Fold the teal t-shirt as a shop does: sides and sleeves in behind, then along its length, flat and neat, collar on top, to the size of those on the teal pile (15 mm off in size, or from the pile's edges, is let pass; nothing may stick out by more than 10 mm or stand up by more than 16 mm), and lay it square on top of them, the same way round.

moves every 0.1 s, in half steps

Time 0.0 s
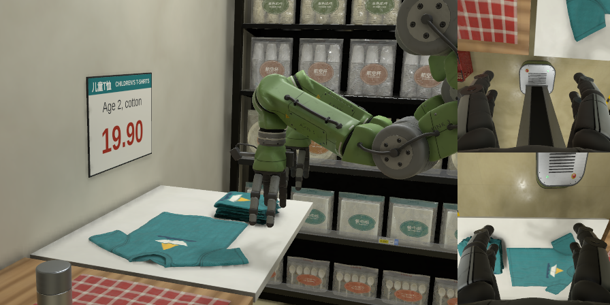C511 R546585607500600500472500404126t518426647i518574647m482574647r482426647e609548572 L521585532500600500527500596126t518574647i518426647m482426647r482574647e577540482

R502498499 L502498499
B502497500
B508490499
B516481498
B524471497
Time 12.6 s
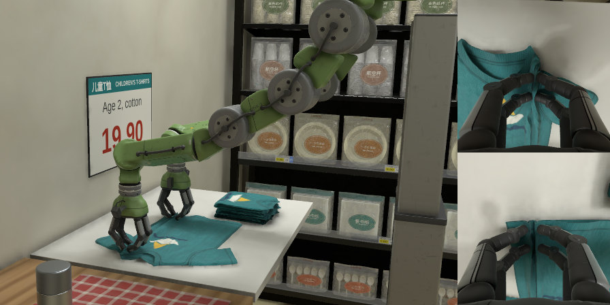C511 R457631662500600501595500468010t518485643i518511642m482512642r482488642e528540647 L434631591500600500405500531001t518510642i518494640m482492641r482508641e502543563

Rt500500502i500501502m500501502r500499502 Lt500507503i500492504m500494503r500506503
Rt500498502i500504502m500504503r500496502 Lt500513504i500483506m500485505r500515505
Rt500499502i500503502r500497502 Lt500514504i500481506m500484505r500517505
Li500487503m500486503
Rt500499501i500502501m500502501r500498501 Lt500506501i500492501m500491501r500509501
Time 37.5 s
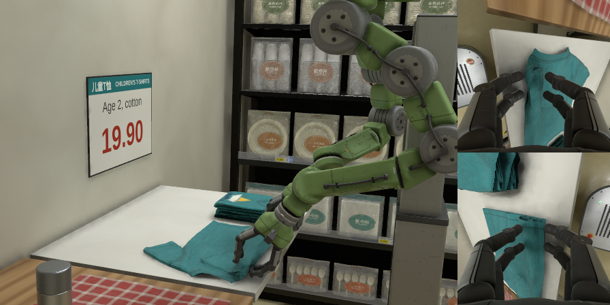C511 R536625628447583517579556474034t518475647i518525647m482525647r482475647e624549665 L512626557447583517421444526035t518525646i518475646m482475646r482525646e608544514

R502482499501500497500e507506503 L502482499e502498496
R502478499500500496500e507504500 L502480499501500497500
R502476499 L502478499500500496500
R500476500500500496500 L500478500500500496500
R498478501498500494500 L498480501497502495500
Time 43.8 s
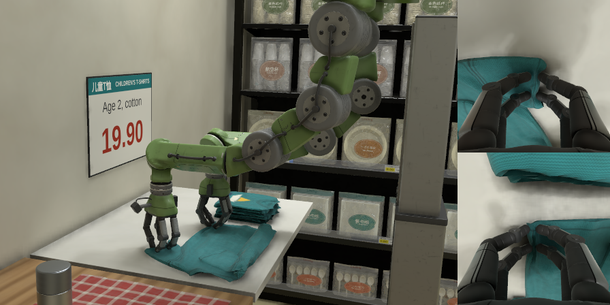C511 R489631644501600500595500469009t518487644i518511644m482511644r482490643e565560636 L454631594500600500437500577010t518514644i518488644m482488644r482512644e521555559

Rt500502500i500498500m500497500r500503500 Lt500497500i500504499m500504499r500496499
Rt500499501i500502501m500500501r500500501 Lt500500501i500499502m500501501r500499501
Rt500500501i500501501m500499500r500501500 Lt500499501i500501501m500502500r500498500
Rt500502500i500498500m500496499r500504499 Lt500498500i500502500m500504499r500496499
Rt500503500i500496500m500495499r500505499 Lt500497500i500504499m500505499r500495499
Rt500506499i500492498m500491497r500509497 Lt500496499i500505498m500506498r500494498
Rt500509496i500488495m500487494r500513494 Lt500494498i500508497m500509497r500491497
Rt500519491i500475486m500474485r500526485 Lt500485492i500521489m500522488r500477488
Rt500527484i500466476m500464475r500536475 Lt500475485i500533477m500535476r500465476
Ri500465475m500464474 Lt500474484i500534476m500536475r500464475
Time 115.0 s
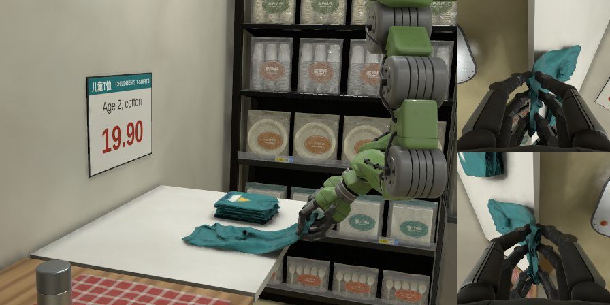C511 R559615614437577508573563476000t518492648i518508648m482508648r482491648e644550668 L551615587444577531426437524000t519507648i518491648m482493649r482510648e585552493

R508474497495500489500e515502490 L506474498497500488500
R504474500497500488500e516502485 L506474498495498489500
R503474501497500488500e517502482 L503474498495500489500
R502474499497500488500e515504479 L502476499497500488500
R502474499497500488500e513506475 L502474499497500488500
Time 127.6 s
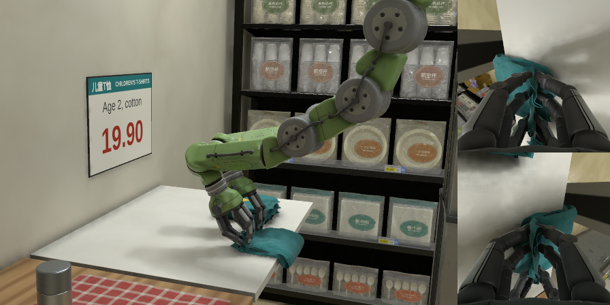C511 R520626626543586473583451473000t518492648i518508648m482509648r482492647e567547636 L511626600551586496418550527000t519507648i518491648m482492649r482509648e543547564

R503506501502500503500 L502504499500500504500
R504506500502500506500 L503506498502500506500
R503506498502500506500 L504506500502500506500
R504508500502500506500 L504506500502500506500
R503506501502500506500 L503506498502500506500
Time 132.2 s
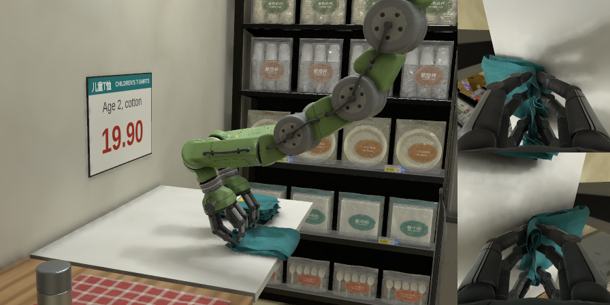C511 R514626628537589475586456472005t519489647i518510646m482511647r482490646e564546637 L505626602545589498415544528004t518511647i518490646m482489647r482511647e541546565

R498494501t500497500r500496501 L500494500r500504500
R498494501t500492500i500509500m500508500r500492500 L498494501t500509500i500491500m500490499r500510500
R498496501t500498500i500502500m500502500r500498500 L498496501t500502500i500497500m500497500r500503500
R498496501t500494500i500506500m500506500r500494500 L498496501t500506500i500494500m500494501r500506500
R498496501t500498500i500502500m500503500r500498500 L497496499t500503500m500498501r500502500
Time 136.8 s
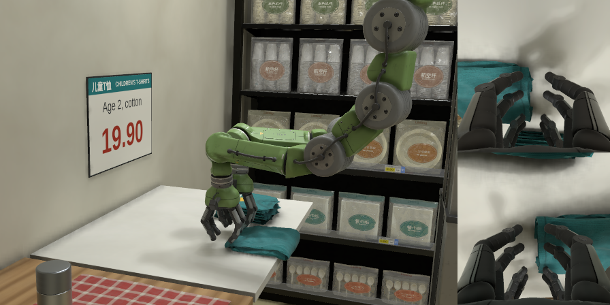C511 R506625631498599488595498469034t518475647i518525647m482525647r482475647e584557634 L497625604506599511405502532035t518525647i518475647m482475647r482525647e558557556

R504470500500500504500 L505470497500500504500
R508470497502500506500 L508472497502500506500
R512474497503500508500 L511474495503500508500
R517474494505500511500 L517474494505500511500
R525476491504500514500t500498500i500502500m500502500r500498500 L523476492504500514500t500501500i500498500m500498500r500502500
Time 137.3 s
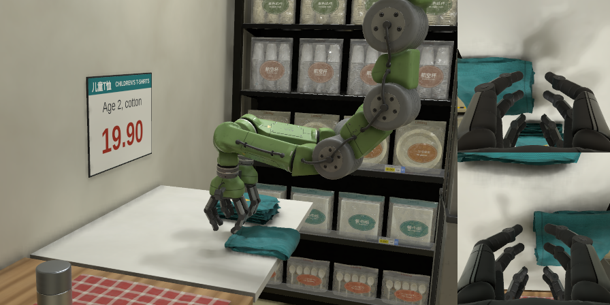C511 R508618630492599490595505469034t518475647i518525647m482525647r482475647e590558633 L499618604500599513405495531035t518525647i518475647m482475647r482525647e564558553

R531478490504500514500 L532478491504500514500
R537480488504500514500t500498500i500503500m500502500r500498500 L536478489504500514500t500503500i500497500m500497500r500503500
R539482487505500516500t500498500m500502500r500498500 L539482487504500514500
R541486486505500516500t500498500i500502500m500502500r500498500 L542486488505500516500t500503500i500498500m500498500r500502500
R543488485504500514500t500498500i500502500m500503500r500497500 L545488485504500514500i500498500m500498500r500502500
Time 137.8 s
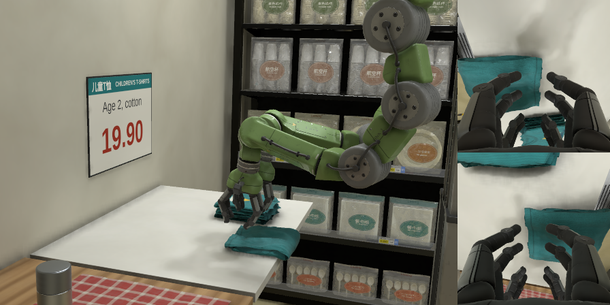C511 R517613627478597495593519469040t518472647i518528647m482528647r482472647e607561632 L508613601486597517407481531041t518529647i518472647m482472647r482528647e578561544

R545490485504500514500t500498500i500502500 L544490484504500514500t500502500i500497500m500497500r500503500
R542492488504500514500t500498500i500503500m500503500r500497500 L541492486506500513500t500502500
R539496487504500514500t500498500 L539496487506500513500t500502500i500498500m500498500r500503500
R537498488505500511500t500497500i500503500m500503500r500497500 L539500490503500512500t500503500i500498500m500498500
R537500488504500510500 L539502490503500512500i500498500m500498500r500503500
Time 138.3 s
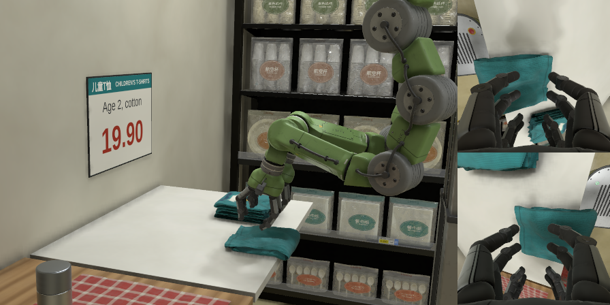C511 R527611624466594499590532470047t518469647i518531647m482531647r482469647e624562633 L518611597474594521410469530047t518532647i518469647m482469647r482532647e591561533

R537502488502500511500t500497500i500503500m500503500r500497500 L537500488505500511500t500503500i500497500m500497500
R536502486503500512500 L536500486505500511500i500497500r500503500
R536502486503500512500t500497500i500503500m500503500r500497500 L537500488505500511500t500503500i500497500m500497500r500503500
R537502488505500511500 L537502488504500510500i500497500m500497500
R537502488505498511500t500497500i500503500m500503500r500497500 L537504488504500510500t500503500i500497500m500497500r500503500
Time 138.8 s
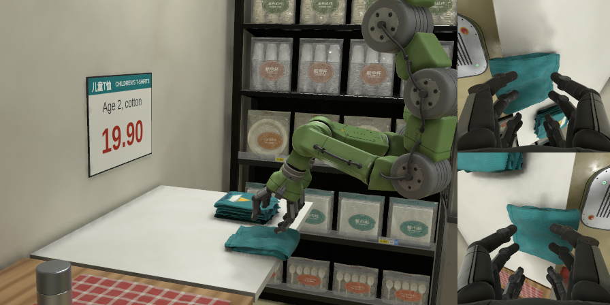C511 R536611621457590502586542471054t518465647i518535647m482535647r482465647e638560637 L528611594465590525414459528054t518535647i518465647m482465647r482535647e600560521

R537504488502498511500 L537504488503500512500i500497500m500497500
R537504488502500511500t500497500i500503500m500503500r500497500 L537504488503500512500t500503500i500497500m500497500r500503500
R537506488502500511500i500503500 L537504488505500511500m500497500r500503500
R535506487503500512500t500497500i500504500m500503500r500497500 L536506489504500510500t500503500i500497500m500497500r500503500
R533508489504500510500m500503500 L533508489504500510500r500503500
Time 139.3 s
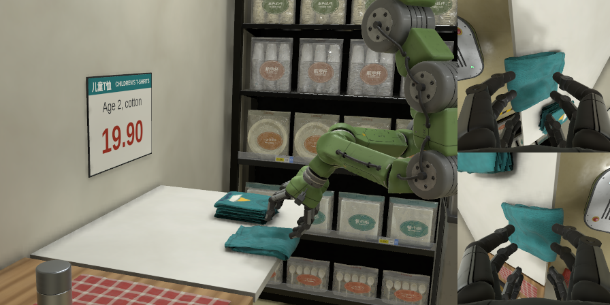C511 R545612618449586504582550473060t518462647i518538647m482538647r482462647e648557646 L536612591456586527418450527061t518538647i518462647m482462647r482538647e603556508

R530506491503500508500t500497500i500503500m500504500r500496500 L528506492503500508500t500503500i500497500m500497500r500503500
R525506494502500506500r500497500 L523506492502500506500i500497500
R516504495500500504500t500497500i500503500m500503500r500496500 L516504495502500503500t500503500i500497500m500497500r500503500
R511504495502500503500 L511504498502500503500
R505502497501500502500 L506502498
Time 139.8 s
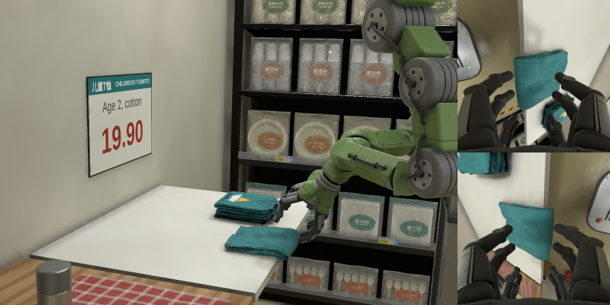C511 R551613616443582506579556474067t518458647i518542647m482542647r482458647e650554654 L542613589451582529421444525068t518542646i518458647m482458647r482542647e600554500

hold
hold
hold
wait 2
L498502501
hold
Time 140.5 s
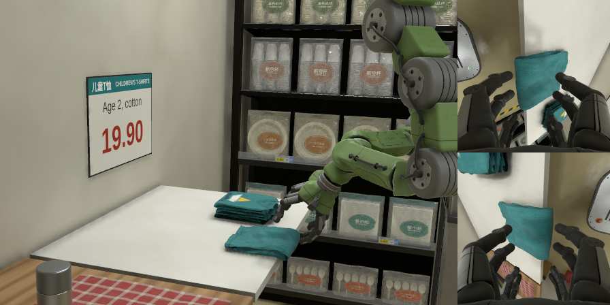C511 R551613616443582506578556474069t518457647i518543647m482542647r482457647e650554654 L543613589451582529421444525069t518543646i518458647m482458647r482543647e600554500

hold
hold
R500502500501500502500 L500502500501500502500
R502506499 L503506501
R503510501500500504500 L504508500500500504500
R504510500502500506500 L506510501502500506500
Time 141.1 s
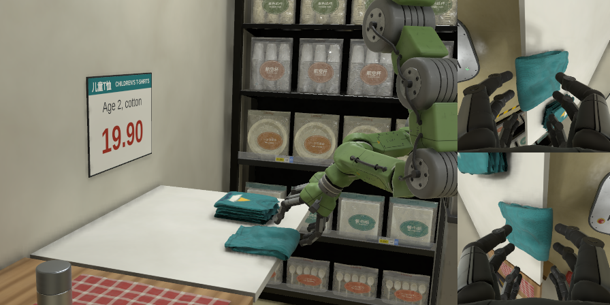C511 R551615616441581507577558474069t518457647i518543647m482542647r482457647e650554655 L543615589449581529423442525069t518543646i518458647m482458647r482543647e599554499

R506514498503500508500 L506514501503500508500
R504516500504500510500 L504516500504500510500
R504520500504500510500 L504518500502500511500
R506520498503500512500 L506522501503500512500
R506522498504500514500 L506524501504500514500
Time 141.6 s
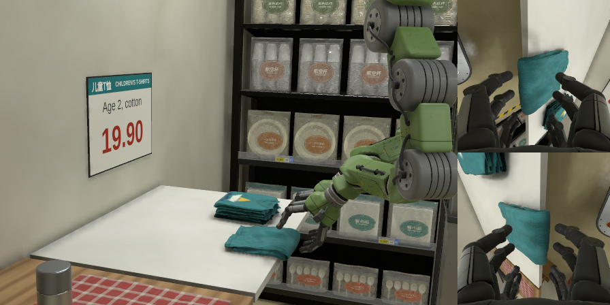C511 R553620615434574509571566476069t518457647i518543647m482542647r482457647e648554661 L544620590441574532429434523069t518543646i518458647m482458647r482543647e593554496

R504524500504500514500 L506524501504500514500
R502522499504500514500 L506522501504500514500
R504522500504500514500 L504522500504500514500
R503522501505500511500 L503520501505500511500
R500520500504500510500 L500520500504502510500
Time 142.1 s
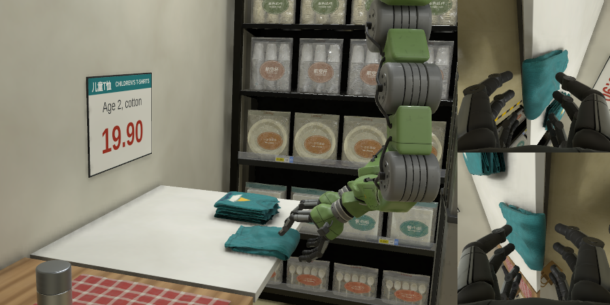C511 R553625615425566512563575479069t518457647i518543647m482542647r482457647e641555666 L545625590433566534437425520070t518543646i518458647m482458647r482543647e584556497

R498520501503500508500 L498522501503502508500
R497522499502498506500 L497522502502500506500
R496522500502500506500 L497520502502500506500
R494518502502500506500 L494518502502500506500
R492516503502500506500 L493516500503500505500
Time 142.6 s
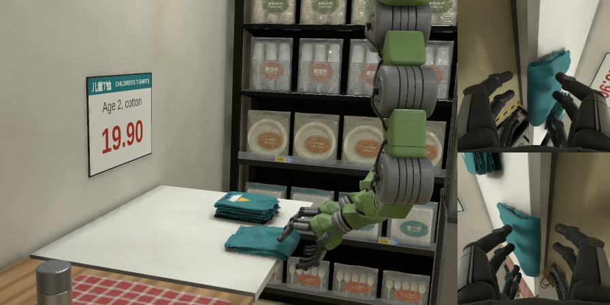C511 R552630616421560513558579481069t518457647i518543647m482542647r482457647e638557665 L543631591429561536442421519070t518543646i518458647m482458647r482543647e583558499

R492512503502500506500 L491512501503500505500
R492508503503500505500 L490508504502500506500
R490504504 L490504504
R486502504 L488502503
R484500505 L484500505
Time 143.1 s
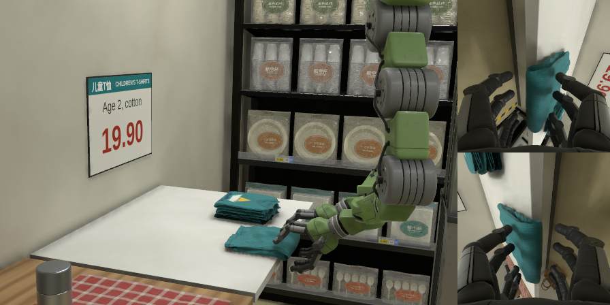C511 R548632617420558514555581482069t518457647i518543647m482542647r482457647e639559662 L540632591427558537445419518070t518543646i518458647m482458647r482543647e585559501

R483500506 L483500506
R483500506 L483500506
R483500506 L482500505
R484498505 L483500504
R486498504 L486498504
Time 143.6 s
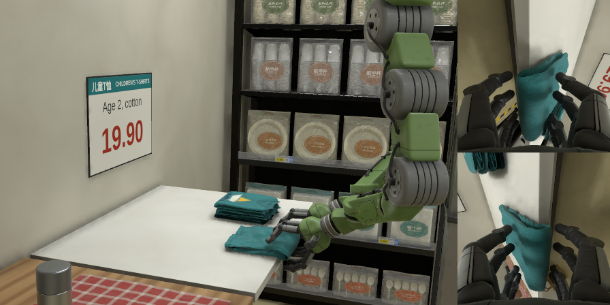C511 R544632618420558514556581482069t518457647i518543647m482542647r482457647e642559658 L536632593427558537444419518070t518543646i518458647m482458647r482543647e590559503

R489496502 L490496504
R492494503499500498500 L492492503499500498500
R492490503 L494490502
R495488503499500498500 L494488502501500497500
R497488502498500497500t500501500i500499500m500499500r500501500 L495488503500500496500t500499500r500499500
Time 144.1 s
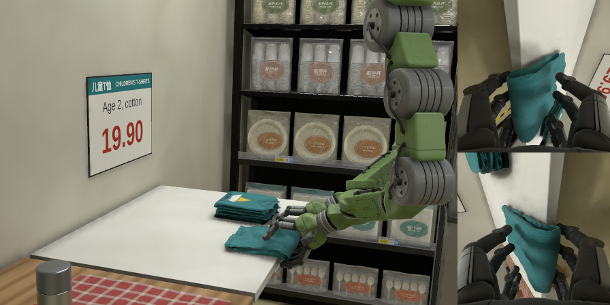C511 R542630619421559514557580481069t518457647i518543647m482542647r482457647e644559655 L534630594428560537443420519070t518543646i518458647m482458647r482543647e593559503

R497488502498500494500m500499500 L497488502498500494500
R496490500498500494500r500502500 L498490501498500494500i500501500m500501500
R498492501497500492500t500504500i500494500m500494500r500506500 L497492499497500492500t500496500i500506500m500506500r500494500
R498492501497500492500t500502500i500498500m500498500r500502500 L497492499497500492500t500498500i500502500m500502500r500498500
R498492501497500492500t500503500i500495500m500495500r500504500 L498492501497500492500t500496500i500505500m500505500r500495500
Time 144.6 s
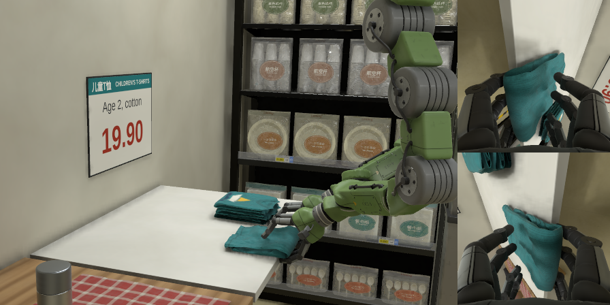C511 R541628619425565512562576480063t518460647i518539647m482539647r482461647e646558653 L533628594432565535438424520063t518540647i518461647m482461647r482539647e596558503

R498492501497500492500t500501500i500499500m500499500r500501500 L498494501496500490500t500499500i500501500m500501500r500499500
R497492499497500492500i500501500m500501500r500500499 L497494502496500490500i500499500m500500499r500501500
R497494499497500492500i500501500m500501500r500500499 L498494501497500492500i500499500m500499500r500501500
R498496501497500492500r500499500 L500494500498500494500
R498498501498500494500t500501500i500499500m500499500r500501500 L500496500498500494500t500499500i500502500m500502500r500498500
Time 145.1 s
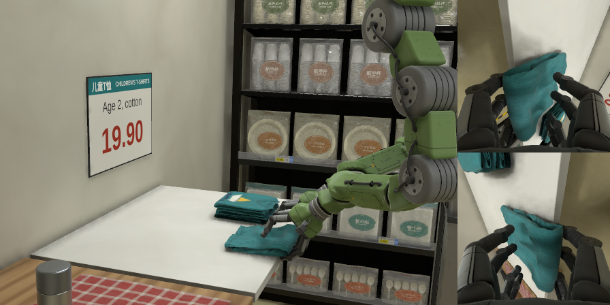C511 R541626619430570510567571478062t518461647i518539647m482539647r482461646e647558651 L533626594437570534433429522062t518539647i518461647m482461647r482539647e598558505

R500498500498500494500r500500501 L499498498498500494500i500501500m500501500r500499500
R500498500r500501500 L499498498498500497500
R500498500498500497500 L500498500499500498500
L499498503499500498500
hold
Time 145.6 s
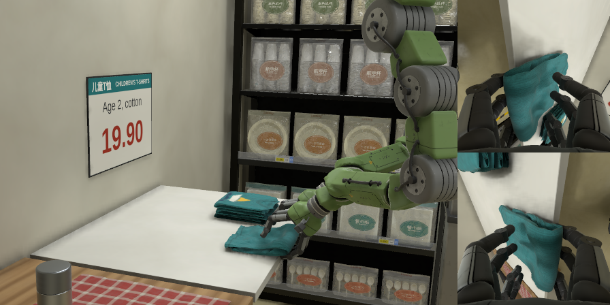C511 R541626619432572509569568477061t518462647i518538647m482538647r482462646e648558649 L533626594440573533431432523061t518538647i518462647m482462646r482538647e599558506

L500500500
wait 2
Rt500502500i500498500m500498500r500502500 Lt500498500i500502500m500502500r500498500
R503500501t500504499i500494499m500494499r500506499 L502500499t500496499i500506499m500506499r500494499
R504500500t500502500i500498500m500498500r500502500 L503500498t500498500i500502500m500502500r500498500
R504500500501500497500t500502500i500497500m500497500r500502500 L504502500499500498500t500498500i500503500m500503500r500497500
R503500498t500506499i500492499m500492499r500507499 Lt500494499i500508499m500507499r500492499
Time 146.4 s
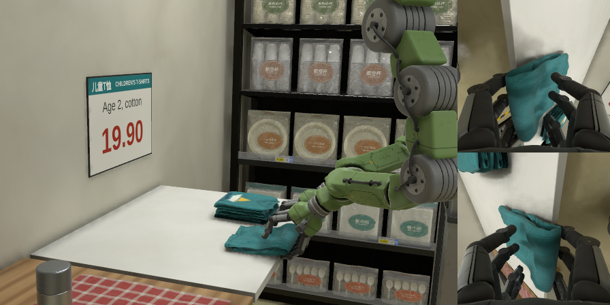C511 R542626619432573510570568477055t518464647i518535646m482535646r482465646e648558650 L533627594440573532430432523055t518535646i518465646m482465646r482535646e599558506

Rt500505500i500495500m500495500r500504500 L503500501t500496500i500505500m500505500r500495500
R502502499t500502500i500497500m500497500 L503500498t500499500i500502500m500502500r500498500
R503502498t500505499i500493499m500493499r500507499 L503500498t500496500i500506499m500506499r500494499
R503500498t500499500i500500501m500500501r500499500 L503500498t500497501i500502501m500502501r500498501
R504500500t500504499i500495499m500495499r500505499 L504500500t500497500i500505500m500505500r500495500
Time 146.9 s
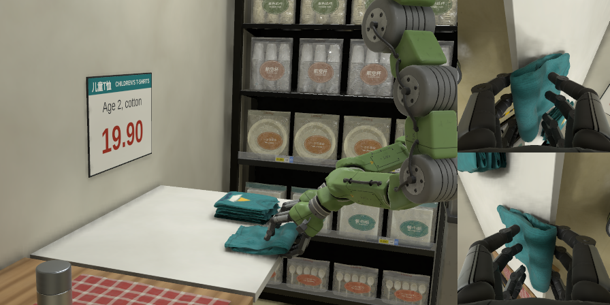C511 R542627619433573510570568477040t518471646i518527646m482527646r482472645e648558650 L534627593440573532430432523041t518529646i518472646m482472646r482527646e599558505

Rt500500501i500500501m500500501r500500501 L504500500501500497500i500500501m500500501r500500501
R504502500499500498500i500498500m500498500 Lt500498500i500502500m500502500r500498500
Rt500504500i500493499m500493499r500506500 L502502499t500494499i500507498m500507498r500493498
R502502499t500504500i500496500m500496500r500503500 L503504498t500496500i500504500m500504500r500496500
R502502499t500505500r500504500 L504504500t500496500
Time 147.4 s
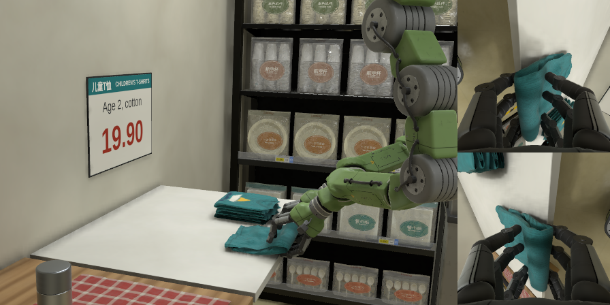C511 R543627619433574509571567477033t518474646i518523646m482523646r482476646e648558651 L535627593441574532429433523031t518524646i518477646m482477645r482522646e599558505

R503502498t500504501i500498501m500498501r500503501 Lt500498500i500504500m500503500r500496500
R504504500t500504501r500503501 L502502499t500493498i500511497m500511497r500489497
R504504500t500503499i500494499m500494499r500505499 L503502498t500489496i500517494m500517494r500483494
R503502498499500498500t500509497i500486496m500486496r500512496 L504504500499500498500t500489497i500515495m500515495r500485495
R503502498t500512495i500481493m500481493r500518493 L504504500t500492498i500510497m500510497
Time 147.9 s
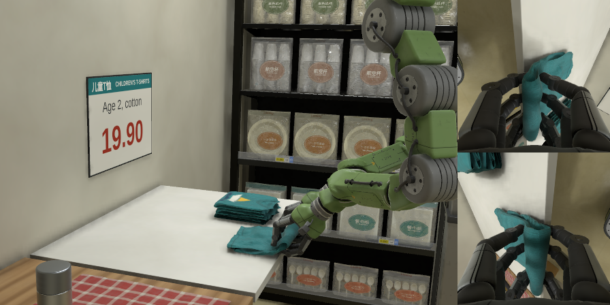C511 R544628618433574509571567477021t518480646i518518646m482518646r482481645e648558651 L536628593441574532429434523007t518514643i518491642m482489642r482511643e598558504

R502502499i500485495r500515495 Lt500495500i500506499m500508499r500492498
R504504500t500507498i500490497m500490497r500510497 L503502498t500495499i500506498m500508498r500491497
Rt500506499r500509498 L503502498t500495499i500507498m500509497r500490497
R504502500m500491497r500509497 L503504498t500494498i500508497m500510496r500489496
R503502498t500507498i500491496m500490496r500510496 L503504498
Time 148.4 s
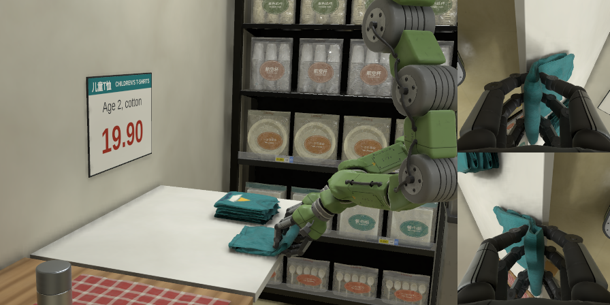C511 R545629618434574509571566477006t518487644i518509644m482510644r482489644e648558652 L537629593442574532429434523004t518512644i518492643m482490643r482511644e598558504

R504504500t500507498i500490496m500489496r500511496 L504504500m500510497r500489496
R504504500 Lt500493498
Rt500507497 L502502499i500509497r500488496
R502502499t500508497i500489496m500488495r500512496 Lm500511496
Lt500493497r500487495
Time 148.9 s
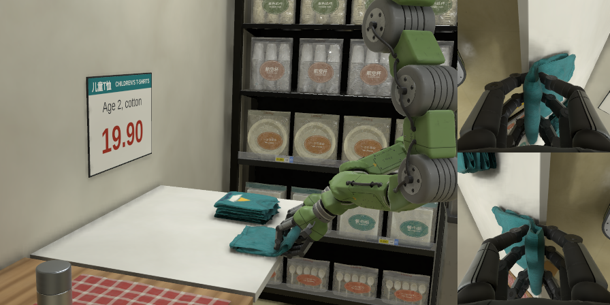C511 R546629618434574509571566477005t519488645i518509644m482509644r482489644e648558652 L537629593441574532429434523004t518512645i518492644m482490644r482510645e597558504

L502500499t500492497i500511496m500512495
hold
Rr500512495
Rt500509497 Lr500486495
Lm500513495
Ri500488495 Lr500486494
Rm500487495r500513495 Lt500491497
hold
R500496500499500498500 L500498500499500498500
R500494500 L498494501t500491496i500512495m500514494r500486494
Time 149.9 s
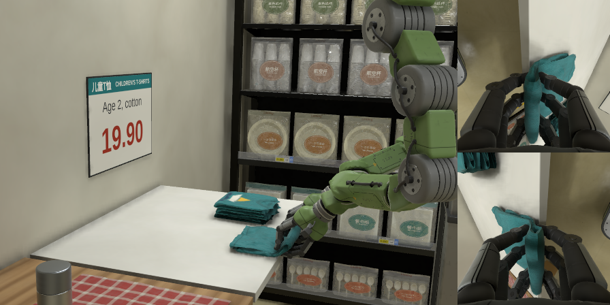C511 R546629618434575509571566476005t519488645i518509645m482509645r482489645e648558652 L537629592442575532428434524004t518511646i518492644m482489645r482510645e597558504

R500490500500500496500t500509496 L498490501501500497500
R498488501 L498488501500500496500
R498484501498500497500 L500484500
R498482501497500495500 L498480501498500497500
R497478499498500494500 L498478501498500494500
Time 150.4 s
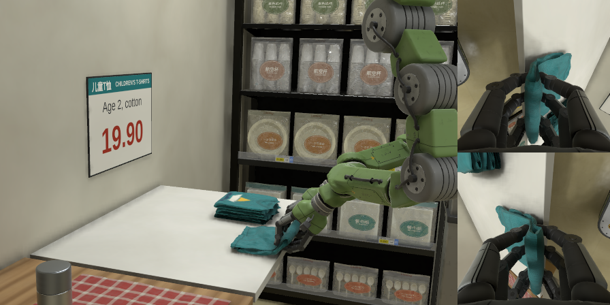C511 R545626618437577508574563476005t519488645i518509645m482510645r482489645e649557651 L537626593444577531427437524004t518511646i518492644m482490645r482510645e599557504

R497476499498500494500 L497476502497500492500
R497472499498500494500 L497474499497500492500
R497470502497500492500 L497470499497500492500
R497470502497500492500 L497468502497500492500r500485494
R497470502499500491500 L497470502497500492500
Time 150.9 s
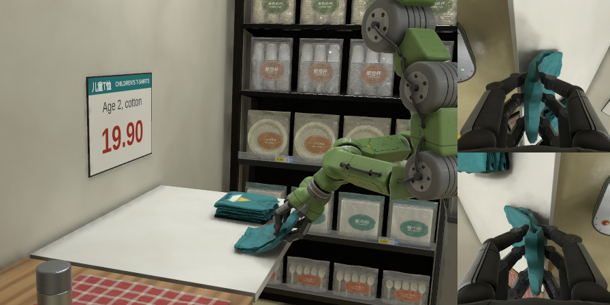C511 R545618618442581506578557474005t519488645i518509645m482510645r482489645e649556648 L536618593450582530422443526004t518511645i518492644m482489645r482510646e601556506

R497470502498500489500 L496470500496500490500
R496470500496502490500 L496470500496500490500
R498470501496502490500i500487495 L497470502496500490500
R497468502498500489500 L497470502496500490500
R497470502498500489500 L496470500496498490500
